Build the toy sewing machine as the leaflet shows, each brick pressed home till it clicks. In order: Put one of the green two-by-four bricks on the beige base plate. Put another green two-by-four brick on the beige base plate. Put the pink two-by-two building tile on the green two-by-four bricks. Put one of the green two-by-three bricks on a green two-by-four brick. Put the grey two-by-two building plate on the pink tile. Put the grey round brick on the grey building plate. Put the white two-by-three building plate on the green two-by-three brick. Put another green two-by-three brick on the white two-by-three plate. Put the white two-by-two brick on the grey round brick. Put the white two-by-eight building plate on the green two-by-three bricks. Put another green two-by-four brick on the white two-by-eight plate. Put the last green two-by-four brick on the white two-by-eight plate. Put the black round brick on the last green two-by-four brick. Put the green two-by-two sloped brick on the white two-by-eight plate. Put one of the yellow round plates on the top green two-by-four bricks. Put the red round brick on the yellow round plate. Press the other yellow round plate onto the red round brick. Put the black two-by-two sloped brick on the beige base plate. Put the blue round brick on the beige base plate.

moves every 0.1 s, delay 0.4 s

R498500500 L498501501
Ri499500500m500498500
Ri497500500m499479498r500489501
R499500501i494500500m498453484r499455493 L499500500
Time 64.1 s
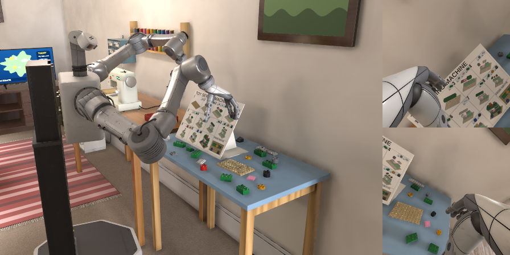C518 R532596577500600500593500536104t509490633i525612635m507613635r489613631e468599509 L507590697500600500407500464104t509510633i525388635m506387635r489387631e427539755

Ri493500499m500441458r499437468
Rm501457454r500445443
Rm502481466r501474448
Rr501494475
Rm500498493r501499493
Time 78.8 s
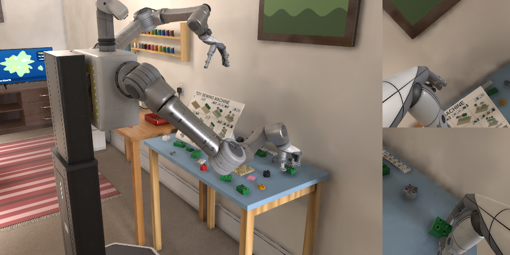C518 R613666606500600500584500554013t516530622i518571623m507547575r489543566e534618525 L535558672500600500417500444104t509510633i525388635m506387635r489387631e444506710

R446497521500498501500t502523492m500500497
R445497521500498500500t502523492m500501498r500501499
R444497522500497500500t502523492m500501498r500502499
R443498522500497501500t502523492m500501499
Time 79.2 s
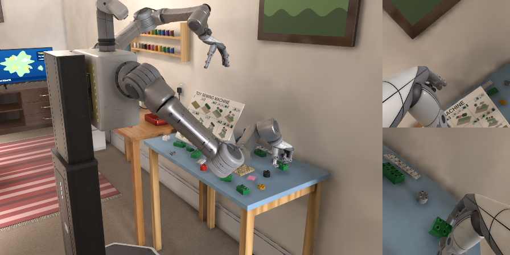C518 R603663610501600500583499555013t516530622i518571623m507547571r489544563e531620523 L535558672500600500417500444104t509510633i525388635m506387635r489387631e444507710

R445498522500497501500t502523492
R450499519t502523492e489510513
R456499517499498501500t502523492
R464500514t502523492
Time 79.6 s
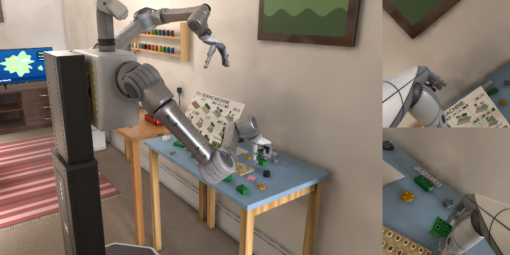C518 R581662619501600500582499558014t516530622i518571623m507548568r489546561e524627524 L535558672500600500417500444104t509510633i525388635m506387635r489387631e444507710

R473503510500498500500t502523492
R484507506500499500500t502523492
R492510502t502523492
Rt501523492
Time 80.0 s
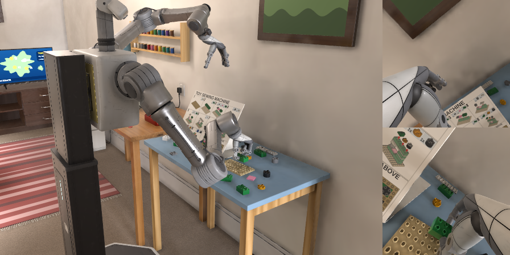C518 R563661626500600500580499560014t516530622i518571623m507548568r489547560e518632528 L535558672500600500417500444104t509510633i525388635m506387635r489387631e444506710

Rt501523492
R500501500t501523492
Rt501523492
Rt501523492
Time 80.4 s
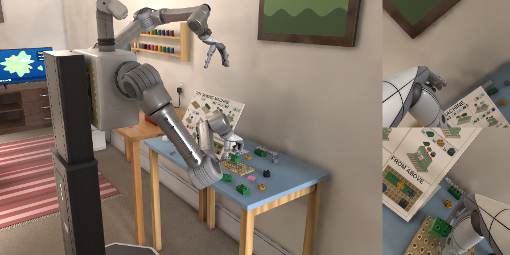C518 R553663630500600500579500561014t516530622i518571623m507548568r489547560e515635530 L535558672500600500417500444104t509510633i525388635m506387635r489387631e444507710

R500504500t501523492
R500508500t501523492
R500507500t501523492
Rt501523492
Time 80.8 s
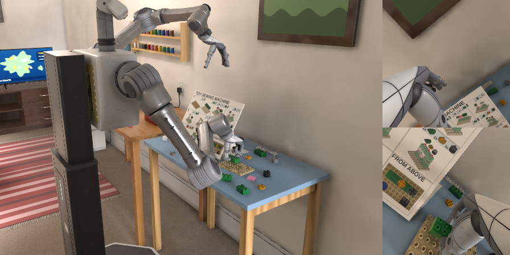C518 R553664630500600500579500561014t516530622i518571623m507548568r489547560e515635530 L535558672500600500417500444104t509510633i525388635m506387635r489387631e444507710

R500502500t501523492
R499503500t501523492
R499505500t501523492
R499506499t501523492
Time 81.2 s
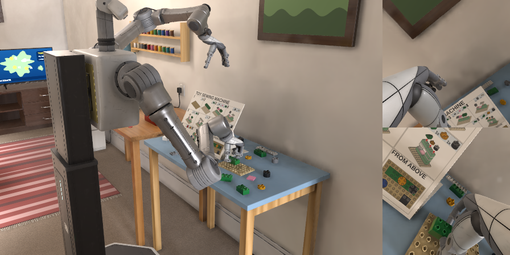C518 R553666630500600500579500561014t516530622i518571623m507548568r489547560e514635530 L535558672500600500417500444104t509510633i525388635m506387635r489387631e444507710

R499508499t501523492
R499510499t501523492
R499511499t501523492
R499513499t501523493
